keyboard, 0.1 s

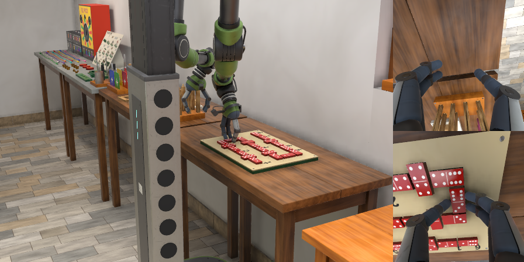R 130 618 1963, 0 100 0, -45 0 90, 27, tips 0 -23 145, 12 21 147, -12 21 147. L -10 551 2187, 0 100 0, -98 0 -21, 60, tips 0 39 146, 12 -38 147, -12 -38 147. Base. Camera 1452, -1 29 96, 100 2 0

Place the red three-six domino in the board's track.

R> r9 s1 i1 z10 index 0 1 0 middle 0 1 0
